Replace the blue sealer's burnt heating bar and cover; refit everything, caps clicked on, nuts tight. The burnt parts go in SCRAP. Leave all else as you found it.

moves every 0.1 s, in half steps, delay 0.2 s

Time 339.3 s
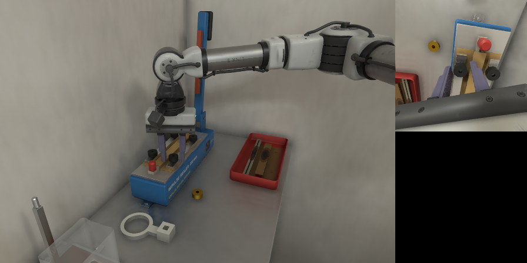C525 R485586391500600499402499482035e575521394

R500500500500378500500
R500498500500384500479
R500500500502418499500
R500500500502466499500
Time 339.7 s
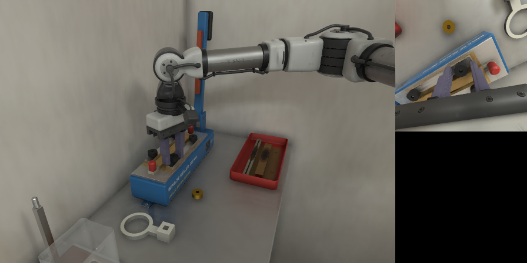C525 R485586392500600499449499414035e575521394

R500500500500532500500
R500500500500586500500
R500500500500614500500
R500500500500620500500
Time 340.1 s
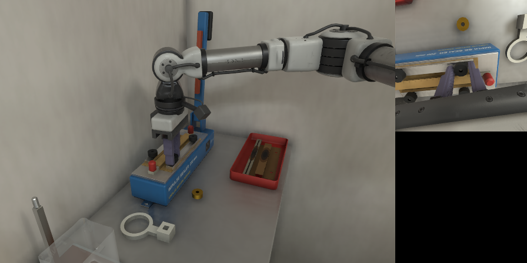C525 R485586392500600499457499410024e574520394

R499500498500620500500e500506500
R499500498498620501500
R499500498498620501500
R498500497500620500500
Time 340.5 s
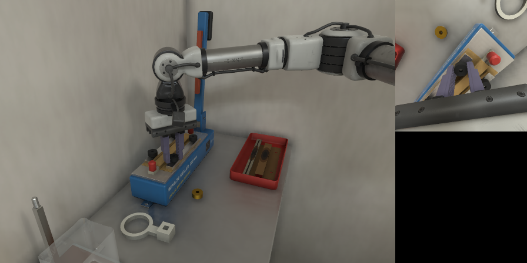C525 R485586392500600499404500471024e575521394

R496500498500622500500
R496500498501622502500
R496500498501620502500
R494500499501620502500
